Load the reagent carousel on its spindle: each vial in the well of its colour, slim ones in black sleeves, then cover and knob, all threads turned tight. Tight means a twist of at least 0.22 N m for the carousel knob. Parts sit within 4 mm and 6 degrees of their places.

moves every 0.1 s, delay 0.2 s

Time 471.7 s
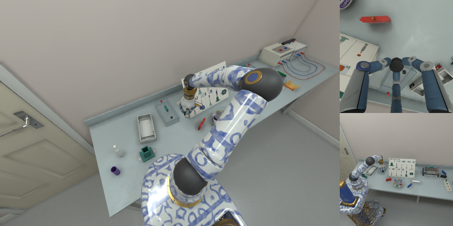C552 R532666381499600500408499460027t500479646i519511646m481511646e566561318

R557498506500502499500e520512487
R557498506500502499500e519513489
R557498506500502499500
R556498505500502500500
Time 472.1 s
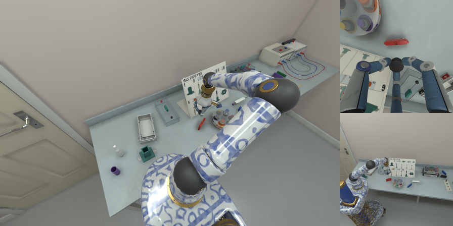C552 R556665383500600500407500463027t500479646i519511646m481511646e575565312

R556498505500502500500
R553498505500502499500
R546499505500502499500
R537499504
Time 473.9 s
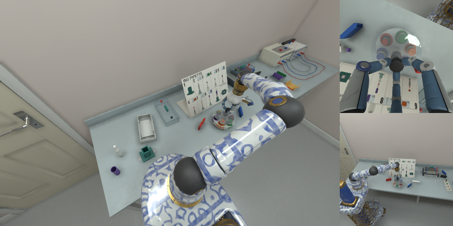C552 R596666388500600500406500467027t500479646i519511646m481511646e584578311

hold
hold
R499502500500510500500t500514495i481490490m518491491
R499502500500521500500t500522489i472485481m528485482
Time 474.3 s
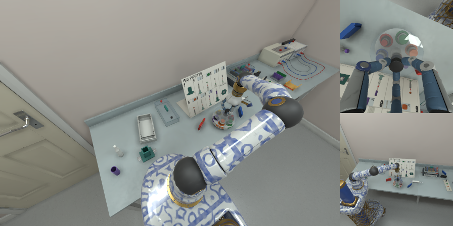C552 R596668388500600500406500467027t500478646i519510646m481511645e584578312

R499502500500536500500t500525487i469483478m530483479
R499502500501548500500e493493505
R499502500501555500500i468485478m529482479
R499502500500557500500
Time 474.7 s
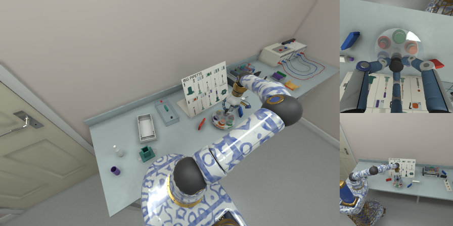C552 R596668388500600500400500503026t500479646i519509645m483511645e582575313

R499501500500557501500
R499501501501557501500e491492506
R499501501501557500500
R499501501501557500500
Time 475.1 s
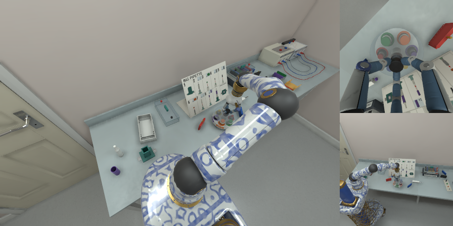C552 R596668388500600500432500573026t500479646i519509645m482511645e577571316

R499501501501556500500e489493507
R499501501501556500500
R499501501501556500500
R499501501501557500500
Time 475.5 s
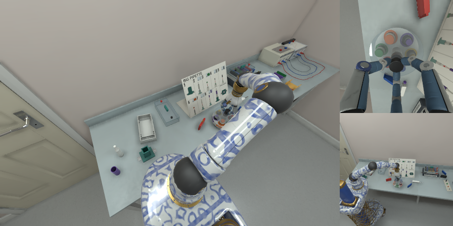C552 R596668388500600500506500600026t500479646i519509645m482511645e573568319

R499500501501557501500e489495507
R499500501501556500500
R499500501501556500500
R498500501501556500500
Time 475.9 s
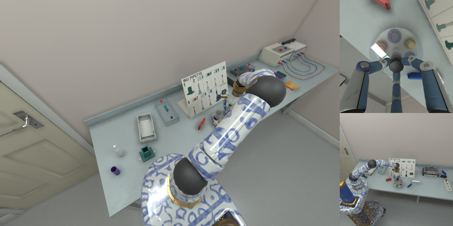C552 R596668388500600500576500565026t500479645i519509645m482511645e568566322

R499500501501557500500i468485478m529480478e489496508
R499500501501556500500
R499500501501556500500
R498500501501556500500
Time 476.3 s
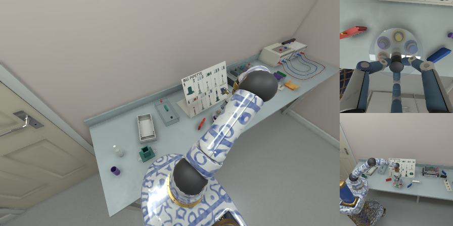C552 R596668388500600500600500491026t500479645i518510645m482511645e563564326

R498500501500556500500e487498509
R498500501500556500500
R498500501500556500500
R498500501501556499500
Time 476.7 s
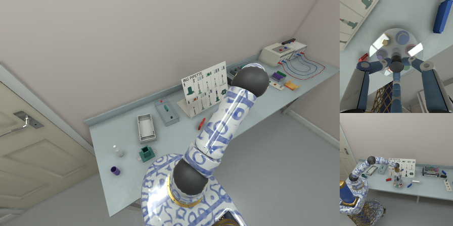C552 R596669388499600500563500422026t500480645i519510645m482511645e557563329

R498500501501556500500e488499508
R498499501500554500500
R498499501500543500500
R497500502500530500500e487502508
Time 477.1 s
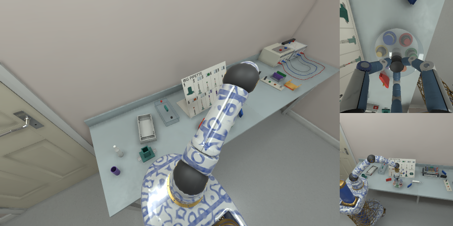C552 R596669388500600501488501401026t500479645i519510645m482511645e552563333

R497499502500516500500
hold
hold
R497500501500498500500t500518491i474488485m522484485
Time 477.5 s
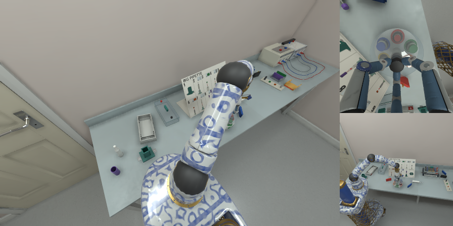C552 R596668387500600500452500412026t500479645i519510645m482511645e549564335

R497500501500497500500t500506497i490496496m508494496
R497500502500496500500t500499500i501500500m500501500
R497500502500494500500t500499500i501500500m499501500
R498500501500487501500t500499500i500501500m498501500
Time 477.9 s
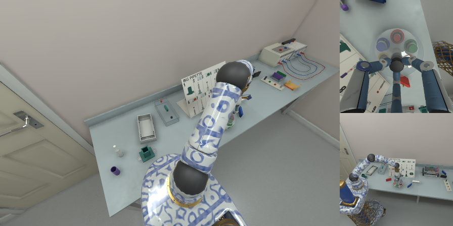C552 R596668387501600500453500412028t500478646i520510646m482511645e549564335

R499500500500478501500t500498500i499500499m497501500
R500500500500464500500t500495500i501501499m495502500
R500500501500452500500t500495501i503501500m495502501
R500500501500446500500t500496501i503501500m496502501
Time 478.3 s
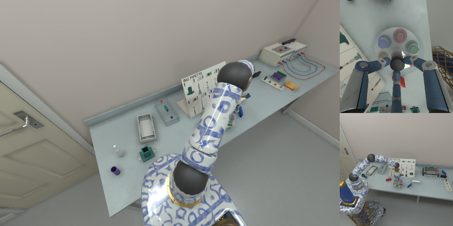C552 R595668388500600500475500403034t500476646i523513646m480513645e551563334

R500500500500445500500i503501500m497501501
R500500499500445500500t500498500i501501500e514499490
R501500499500446500500
R501500500499446500500
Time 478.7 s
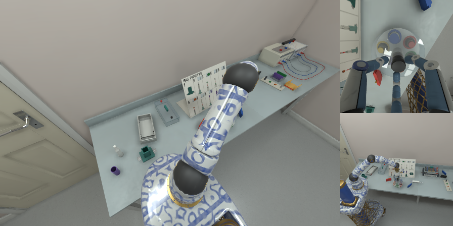C552 R595669388500600500549500413043t500471647i526515646m475515646e556563330

R500500500499445499500
R500500500500446500500e514502490
R500500499500446500500
R501500499499446500500
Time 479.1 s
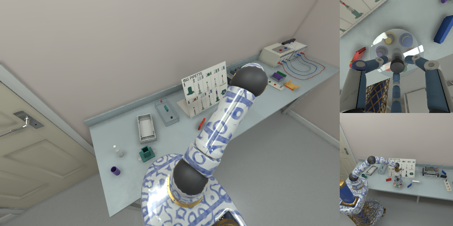C552 R595669388501600500596499473044t500470647i526515646m475515646e561564327

R500500500499445500500
R500500500499445500500e515505491
R501500500500446500500
R501500500500446500500
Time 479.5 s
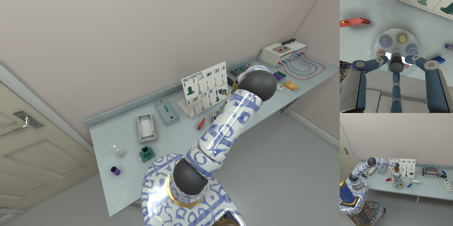C552 R595669388500600500587500549044t500470647i526515646m475515646e566565323

R500500500499445500500
R499500500499446500500
R500500500499446500500e513508491
R500500499499445500500
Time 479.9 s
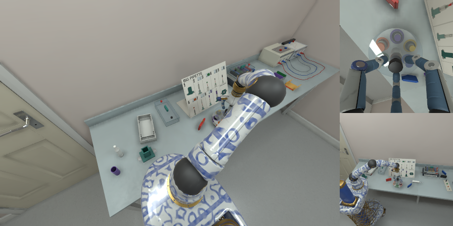C552 R595669388500600500527500596044t500470647i526515646m475515646e571567320

R500500499499445500500
R500500500499445500500
R500501500500446500500e513509493
R500500500500445500500
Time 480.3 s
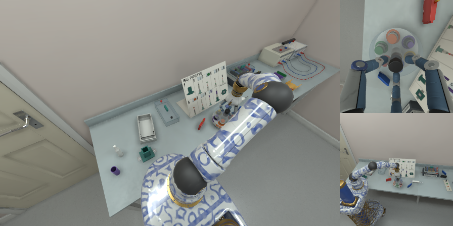C552 R595668388500600500451500587044t500470647i526515646m475515646e576570317

R500500500499445500500
R500500500499446500500e511511494
R500500500499448500500
R500500500500456500500
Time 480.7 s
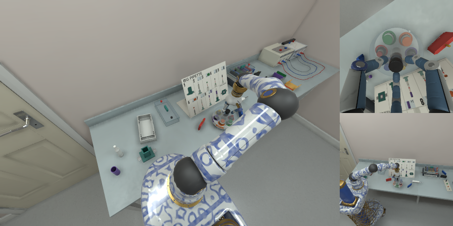C552 R595669388500600500404500527044t500470647i526515646m475515646e581574314

R499500500500466500500t500503500i498499500m502499500
R499500500500479500500t500505500i494496500m504498500
R500500499500488500500i492495500
R500500500500496500500t500505500i496498500m504498500
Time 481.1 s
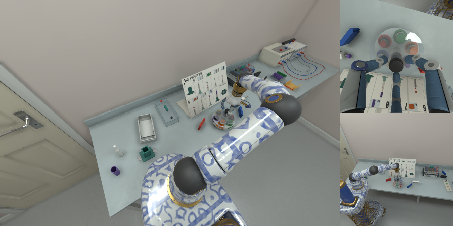C552 R595669388500600500405500470041t500472646i525515646m476514646e583577313

R500500500500501500500t500505500i496498500m504498500
R500500500500503500500t500501500i499500500m501499500
R500500500500505500500t500507497i489494496m509495496
R500500500500512500500t500514493i481489489m517490490e500501500
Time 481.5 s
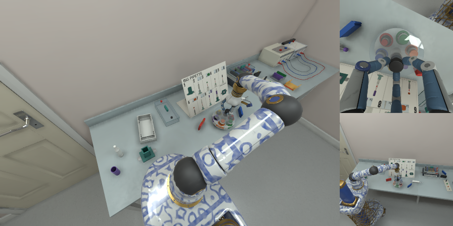C552 R595669388500600500406500465031t500476647i520512647m480512647e583577313

R500500500500521500500t500518491i477486486m521488487
R500499500501536500500i477487486m520488488
R499499501501548500500
R499499501501555500500t500519491i476486485m521486487
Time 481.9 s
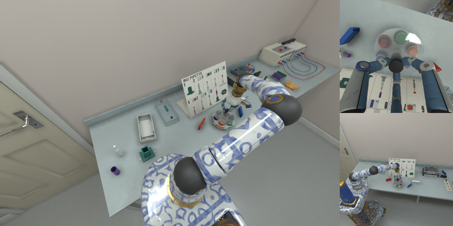C552 R595669388500600500401500486027t500478646i519511646m482511645e582575313

R499498500500555500500t500521489i473485482m524485484e491491506
R499498500500555500500t500524487i470483479m527484481
R500498500501556500500t500525486i469482478m529483480
R499498500501557500500
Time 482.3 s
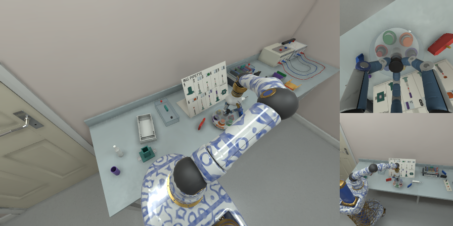C552 R595669388500600500419500559027t500478646i518510645m482511645e578572316

R499498500501556500500
R499498500501556500500e489493506
R499498500501555500500
R499498501501556500500
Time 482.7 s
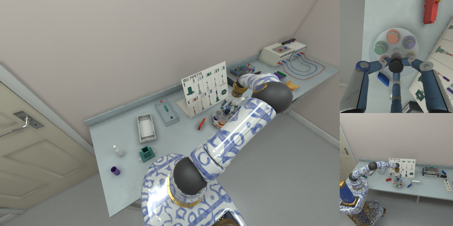C552 R595669388500600500487500599026t500478645i518511645m482511645e572568319

R498497501501556500500
R498497501501556500500
R498497501501555500500e489495507
R498497501501556500500
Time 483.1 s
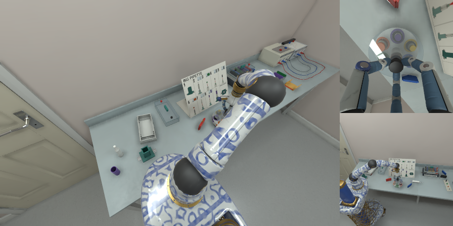C552 R595669388500600500562500578026t500478645i517511645m482511645e567566323

R498497501501556500500
R498497501501555500500
R498497501501555500500
R498497501501555500500
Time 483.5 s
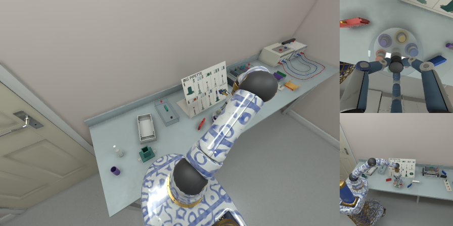C552 R596669387500600500600500510026t500479645i517511646m482511645e562564326

R497497502501556500500e489498507
R497497502501556500500t500523487i470480477m529482479
R498497502501555500500
R498497502501555500500
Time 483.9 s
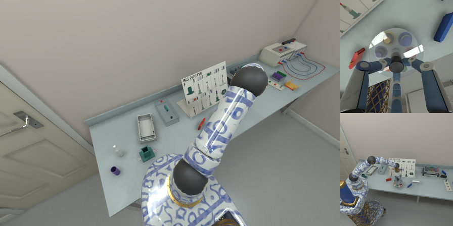C552 R596669387500600500576500435026t500479645i518512646m482512645e557563329

R497497502501556500500
R497497502501556500500
R497496502501553501500e489500507
R498496502501543501500e492500505
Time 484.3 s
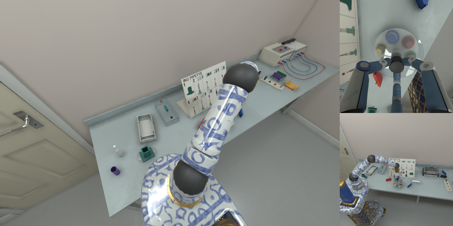C552 R596669387500600500507500400026t500479645i519511646m483512645e551564334

R498497502500530500500m526481481e491500506
R498496502500516500500
hold
Ri467483477m525480481
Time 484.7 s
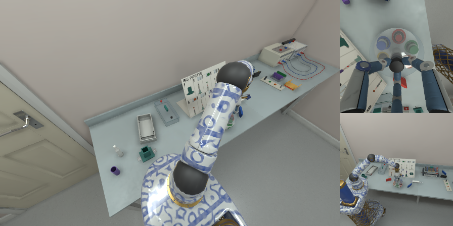C552 R596670387500600500453500412026t500479645i520510646m484512645e549564336

hold
Rt500518491i474486484m520485487
R498497502501498500500t500506498i491495496m507495497
R498497502501496500500t500499500i501500500m500501500
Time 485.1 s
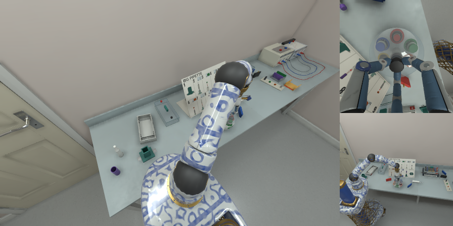C552 R596670387500600500451500413026t500479645i520510646m484512645e548564336

R498498502500495500500t500499500m499501500
R499499501500494500500t500498499i500500499m498500499
R499500500500488500500t500498500i500499499m498501500
R500500500500478500500t500496500i502500499m495502500
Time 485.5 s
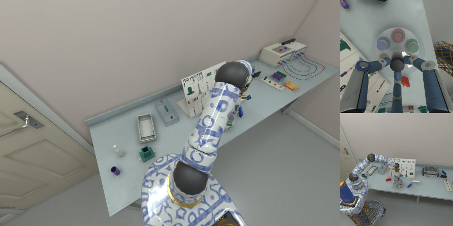C552 R595669388500600500455500411032t500477645i524513647m483513646e549564336

R500500500499464499500t500496501i502501499m494502501
R500500500499452499500t500496501m494501501
R500500499500447500500t500497501i501502500
R501500499500446500500m497500501
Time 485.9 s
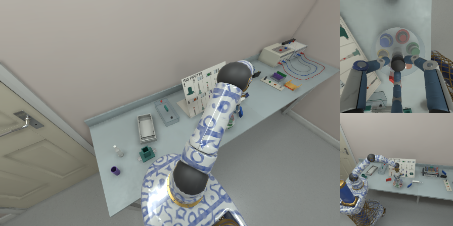C552 R595669388501600500492500400039t500473646i526514646m478515646e551564334

R500500499499445500500e515500490
R500500500499445500500t500499500
R500499500500446500500
R500499500500446500500
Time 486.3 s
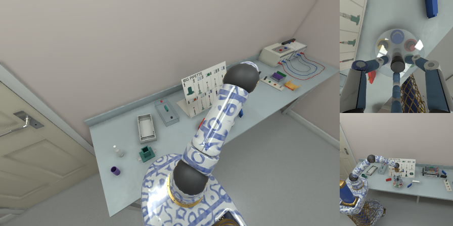C552 R595669388500600500565500424043t500471646i526515646m475515647e557563330

R500500500499445500500
R501500500499445500500e514504491
R501500500499445500500
R500500499500446500500
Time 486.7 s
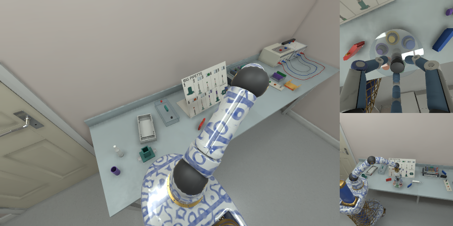C552 R595669388500600500600500493044t500470646i526515646m474515647e561564327

R499500500500446500500
R500500500499446500500e514505491
R501500499499445500500
R501500499499445500500
